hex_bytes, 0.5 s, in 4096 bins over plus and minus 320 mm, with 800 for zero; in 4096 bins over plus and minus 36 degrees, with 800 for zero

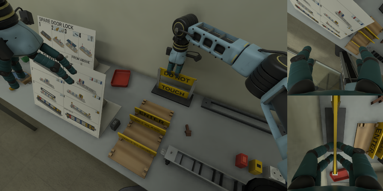R 147 445 483, 0 100 0, -45 0 -90, 0, tips 19 -8 130, 19 8 130, -19 8 131, -19 -9 131. L -256 246 252, 0 100 0, 99 0 12, 112, tips 19 66 131, 19 -66 131, -19 -66 131, -19 66 131. Base. Head -7 52. Camera 598, 0 79 61, 100 0 0

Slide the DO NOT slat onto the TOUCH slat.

7FA80291480F7F87FFFF9800800800800800800800800800800800800800800800800800800000800800800800800800800800800800800800800800800800800
